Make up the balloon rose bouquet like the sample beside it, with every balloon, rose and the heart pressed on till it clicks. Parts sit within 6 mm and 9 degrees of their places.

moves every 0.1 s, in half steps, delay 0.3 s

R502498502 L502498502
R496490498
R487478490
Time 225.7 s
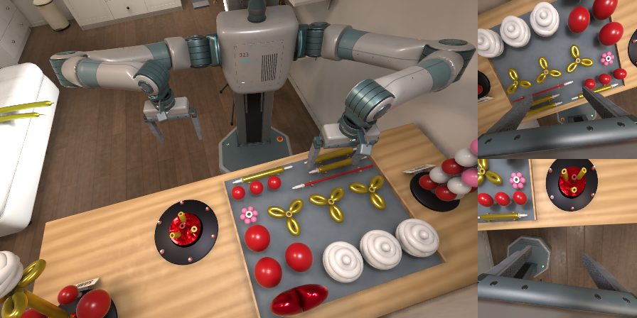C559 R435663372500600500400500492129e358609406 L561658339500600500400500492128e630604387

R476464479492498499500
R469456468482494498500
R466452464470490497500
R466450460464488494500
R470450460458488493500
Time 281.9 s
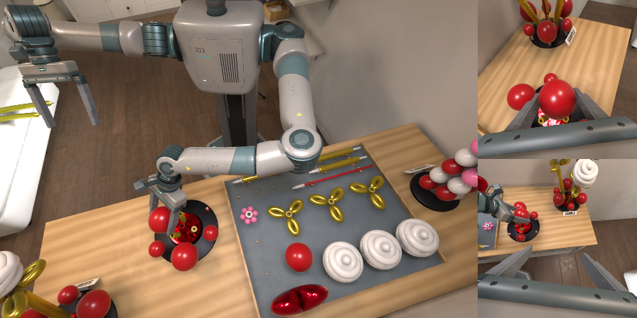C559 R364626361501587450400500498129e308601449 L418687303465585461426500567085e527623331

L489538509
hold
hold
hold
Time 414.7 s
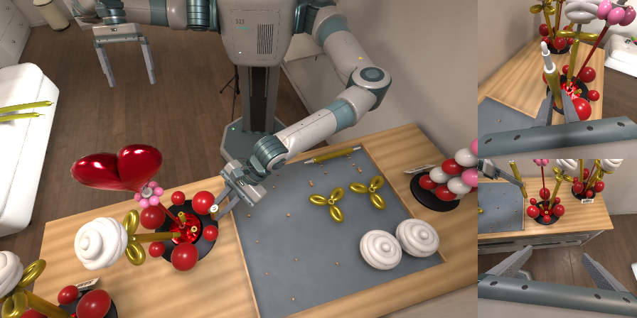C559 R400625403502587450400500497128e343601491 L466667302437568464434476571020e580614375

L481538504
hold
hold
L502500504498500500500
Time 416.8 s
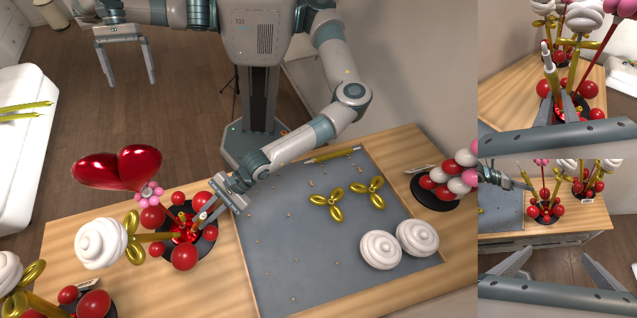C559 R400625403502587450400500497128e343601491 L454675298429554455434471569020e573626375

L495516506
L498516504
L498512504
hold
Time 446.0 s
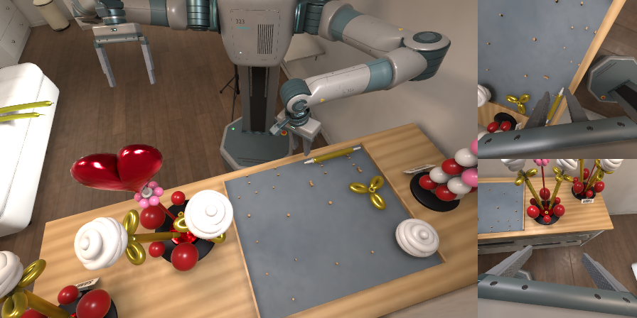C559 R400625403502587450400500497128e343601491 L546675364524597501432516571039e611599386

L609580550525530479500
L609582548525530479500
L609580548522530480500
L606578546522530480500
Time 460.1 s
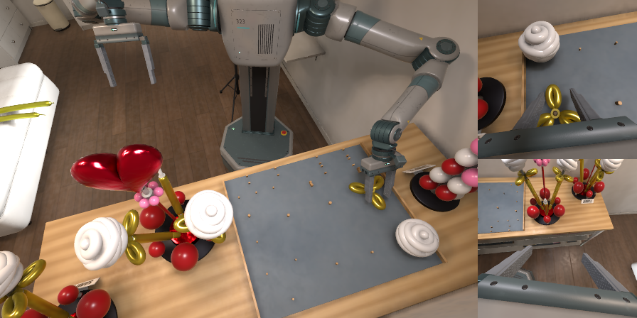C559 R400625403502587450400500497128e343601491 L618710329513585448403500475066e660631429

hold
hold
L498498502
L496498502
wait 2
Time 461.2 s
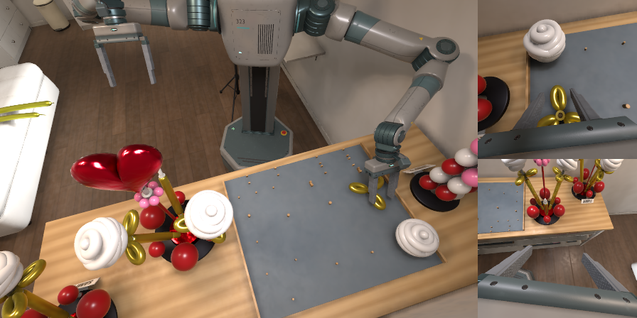C559 R400625403502587450400500497128e343601491 L620710328514585449404500473066e660631429

L502528502
L500516502
L500506502
hold
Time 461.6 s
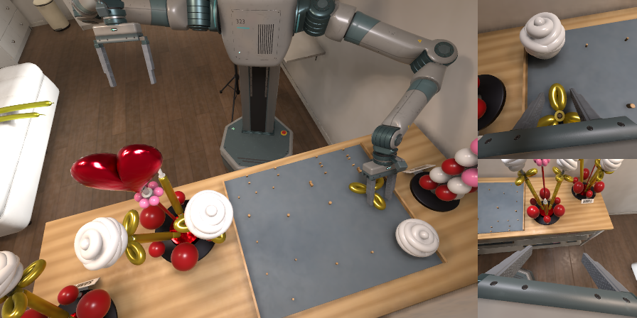C559 R400625403502587450400500497128e343601491 L620716328514585449404500473066e659633428

hold
L500498502500500500473
hold
hold
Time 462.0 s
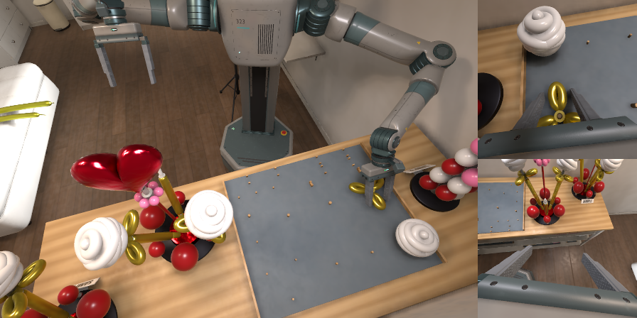C559 R400625403502587450400500497128e343601491 L620718328514585449404500473066e659634428

hold
L500494502
L500476502
L500452502
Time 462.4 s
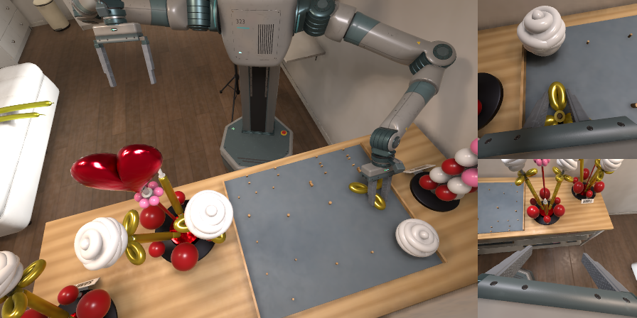C559 R400625403502587450400500497128e343601491 L620718329514585449404500473042e659634428

L498416502500504500500e511468511
L494386501500510500500e514458516
L478368502498520500500e514454516
L460366502498526500500e509460509
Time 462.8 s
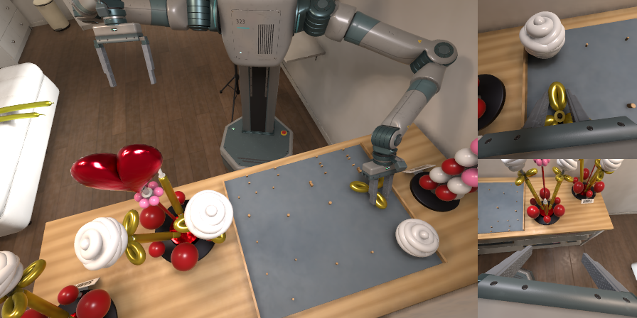C559 R400625403502587450400500497128e343601491 L620712329514585449404500474042e660632429

L433376503498532498500e500470496
L409390502500534498500e489476477
L389410504500534498500e480478462
L375426506500532498500
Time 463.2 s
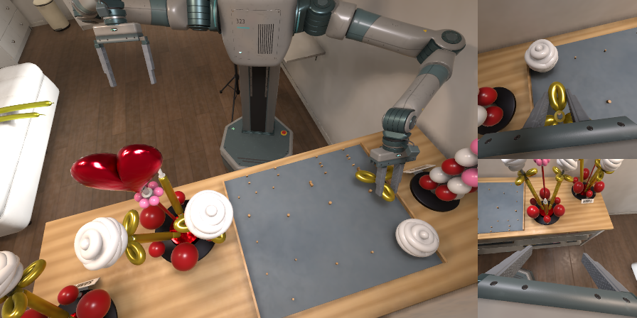C559 R400625403502587450400500497128e343601491 L616692329509584447401500484042e662626431

L366444507498530498500
L360454507498528498500
L356464506498528500500
L356468506500528500500
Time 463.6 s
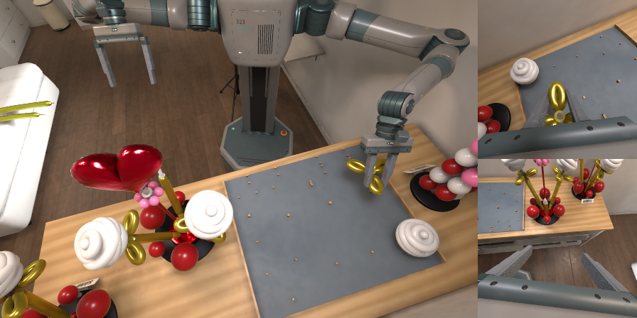C559 R400625403502587450400500497128e343601491 L597677329499584446400502504042e659622426

L354470508500528500500e438488425
L356470508498528500500
L356470508498528500500
L356470508498528500500
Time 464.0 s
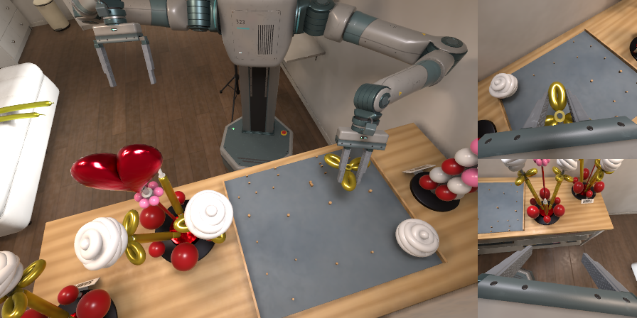C559 R400625403502587450400500497128e343601491 L570671330490584447403503522042e648620411

L356470508500528498500
L358470508498528498500e407482429
L358470508498526500500e403482433
L358470508498526500500e404482439
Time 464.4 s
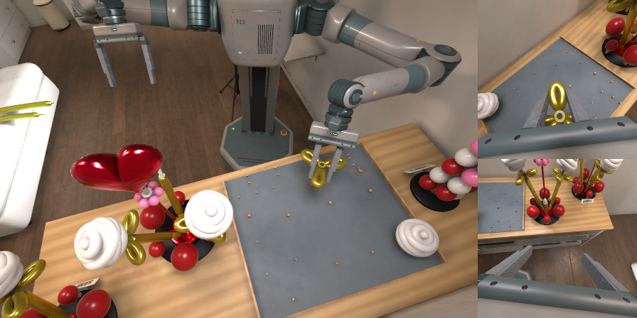C559 R400625403502587450400500497128e343601491 L545666331482584448407504538042e635618399

L358472510498526500500e400486443
L358470508498528500500e391484446
L358470508498528500500e391482452
L358468508498528500500e390480458
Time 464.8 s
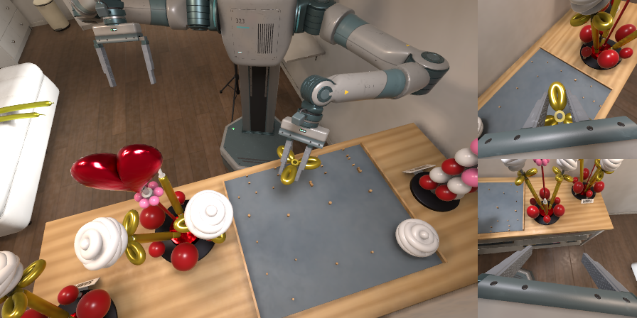C559 R400625403502587450400500497128e343601491 L521661332476584451414505551042e619615388

L358470510498528500500
L358468510498528500500
L358468510498528500500
L360470511498526500500
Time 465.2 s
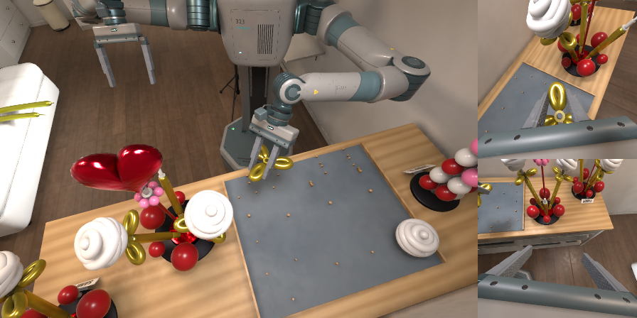C559 R400626403502587450400500497128e343601491 L500657333470584455423506563042e605612381

L360470511498526500500e379480484
L360468511498526500500
L360468509498528500500
L360470511498528500500
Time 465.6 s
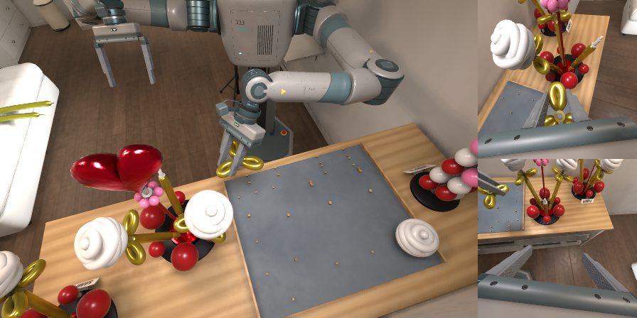C559 R400625403502587450400500497128e343602491 L475652334463584460434507575042e585610376

L362470509498526500500
L362470511498526500500
L362470511498526500500e360486525
L360472511498528500500e355484536
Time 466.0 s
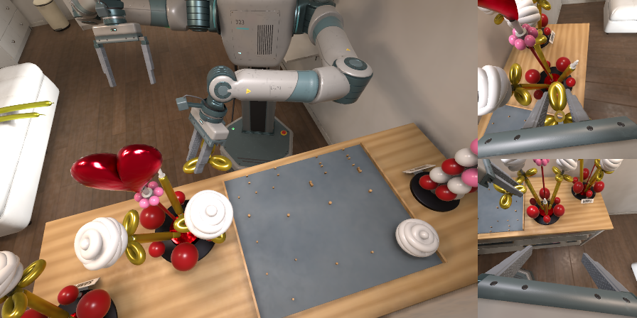C559 R400625403502587450400500497128e343601491 L451648335458584466447508584042e564606375

L360478507498528500500
L369488503496528502500
L406508496496522502500
L449526490496514502500
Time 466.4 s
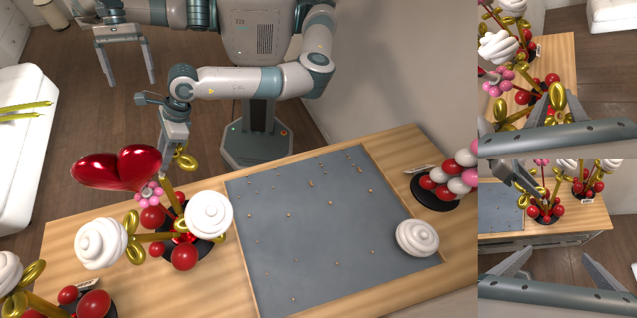C559 R400625403502587450400500497128e343601491 L427643336454585473461508592042e541604379

L487528489
hold
L506502499500500500500
L504498502
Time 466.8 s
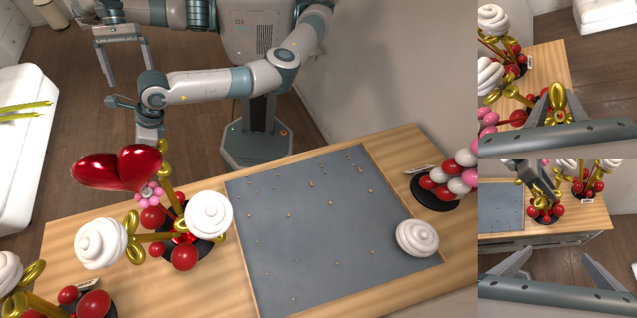C559 R399626403502587450400500497128e343601491 L411645336451584478473510596042e521605386

hold
hold
hold
hold
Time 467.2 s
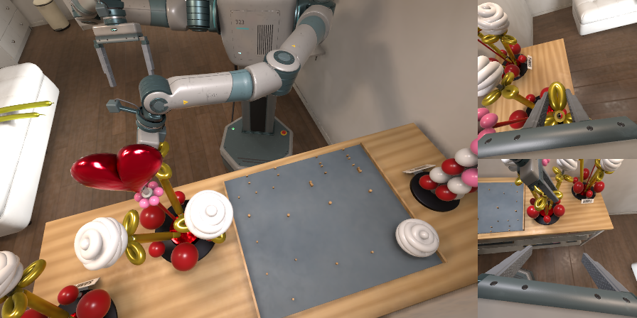C559 R400625403502587450400500497128e343601491 L411646335451584478473510596042e520606386

L506498503
L508498503
L508498503
hold
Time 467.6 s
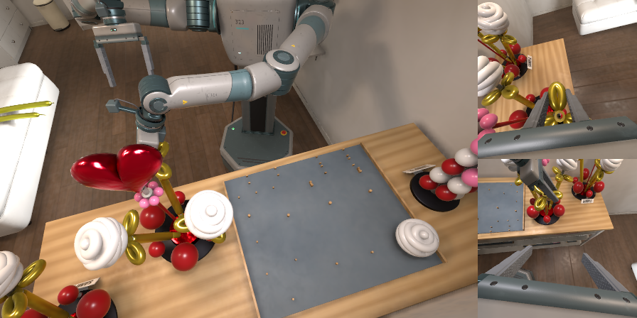C559 R400625403502587450400500497128e343601491 L411646335451584478473510596042e520606386

hold
hold
L504508498
L507518495
L507524493
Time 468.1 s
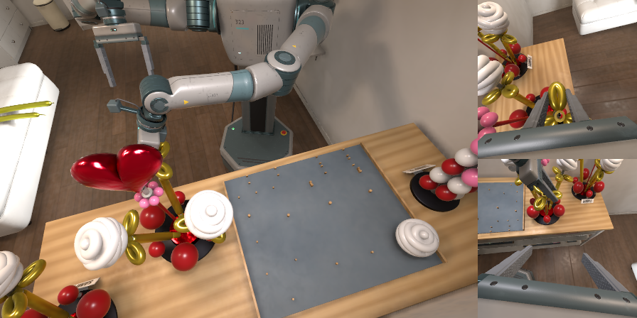C559 R400625403502587450400500497128e343601491 L412647335451584478473510596042e521606386

L507522493
L505516494498500500500
L504514496496500498500
L504510500486500496500
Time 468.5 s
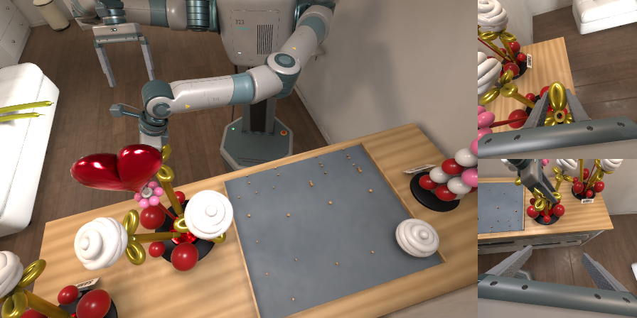C559 R400625403502587450400500497128e343601491 L412650334451584478473509596042e521608386

L504508504475500493500
L504504504465500492500e513488493
L502504504463500490500
L502504502471500491500
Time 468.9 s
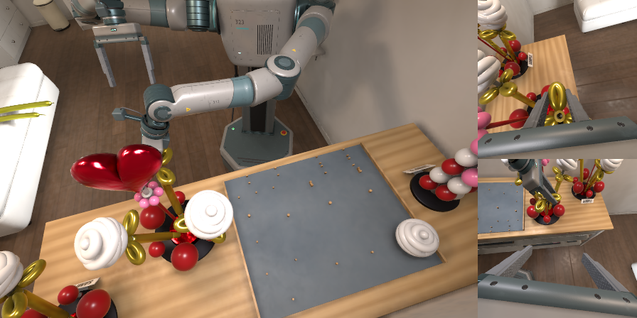C559 R400625403502587450400500497128e343601491 L412653333452584474473514595042e521609385

L504504502481500494500
L504502500490500497500
L504500500
hold
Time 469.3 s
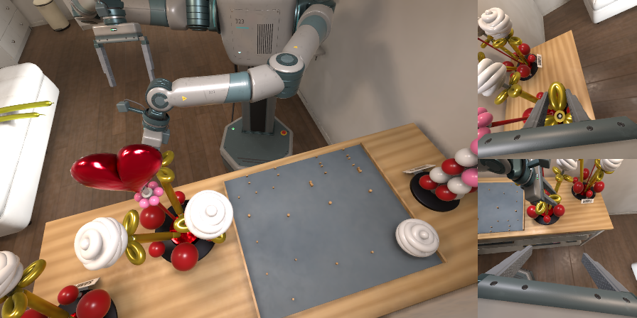C559 R400625403502587450400500497128e343601491 L412654333457580458475534591042e523607384

hold
hold
hold
hold
L502498502
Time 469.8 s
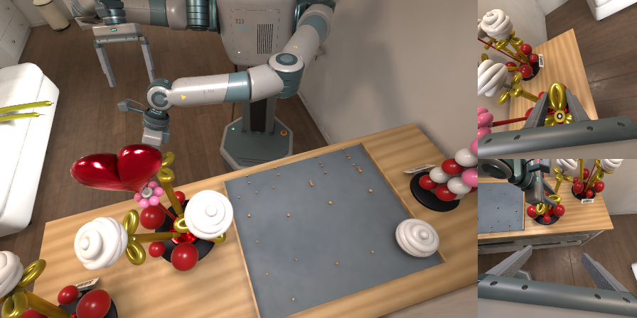C559 R400625403502587450400500497128e343601491 L412654333458579456475536590042e523607384

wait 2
L502508498
L504518496
L505520494
L504514496
L504506498
L504502500498500500524
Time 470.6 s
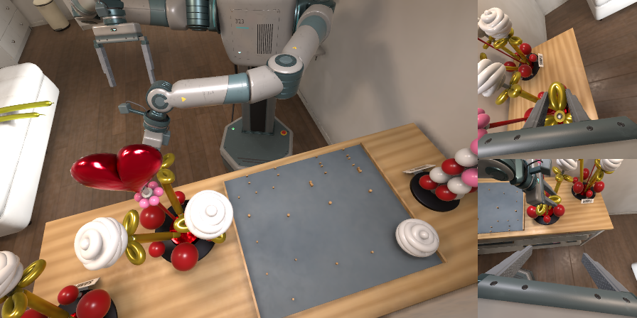C559 R400625403502587450400500497128e343601491 L412657332458579456475536590042e523609384

hold
hold
hold
L504496502
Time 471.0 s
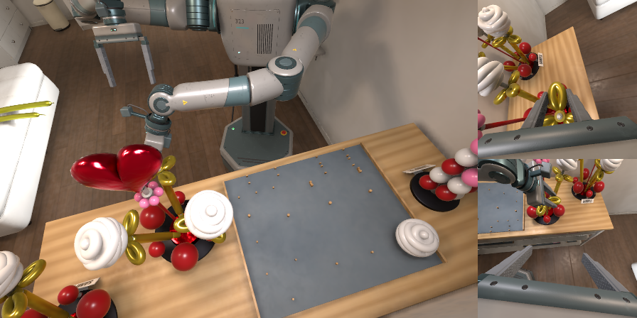C559 R400625403502587450400500497128e343601491 L412658331458579456475537590062e523609384

L511482511
L524462521500498502540
L549438532500490504540e550458485
L577426535499482508540
L608434524497474510529
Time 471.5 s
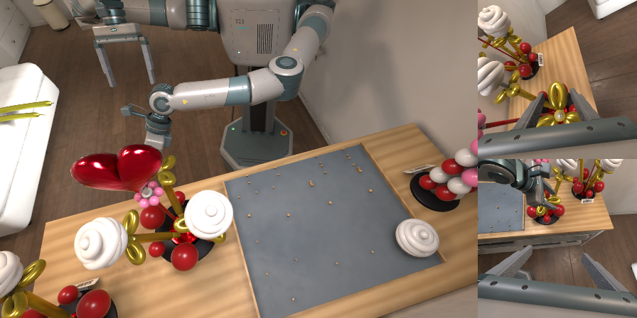C559 R400625403502587450400500497128e343601491 L413657332458579456475537589066e524609384

L628452510497472512500
L640476493497470512500
L645496482499472510500e621500477
L646510474499472510500e617506483
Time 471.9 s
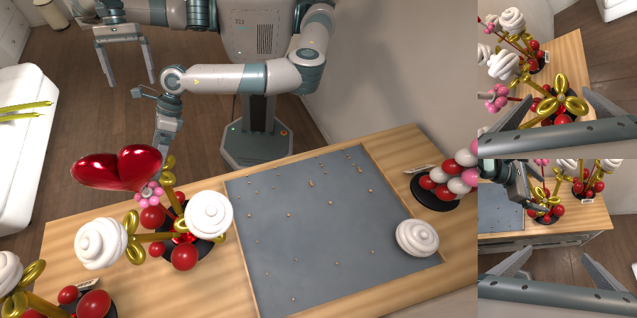C559 R400625403502587450400500497128e343601491 L426646337459576450464537586128e536602381

L644518470499474510500
L642522468499474510500
L643526466499474508500
L641524465497474508500e612530503
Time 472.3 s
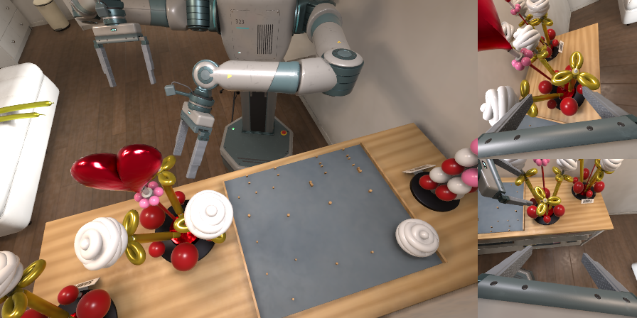C559 R400625403502587450400500497128e343601491 L452645333464572441446535577128e562601376

L641524465497476508500e610528508
L641524465497476510500e609526514
L641524465497474510500e610526520
L641526465499474510500
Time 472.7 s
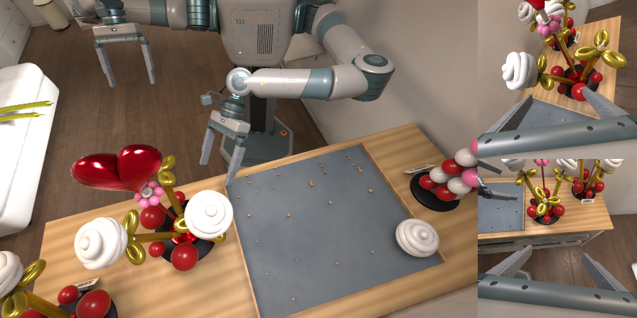C559 R400625403502587450400500497128e343601491 L476650327469570435434533567128e582606376

L641524465499474508500
L641524465497476508500
L640524467497474510500e598528537
Re500494500 L640524467497474510500
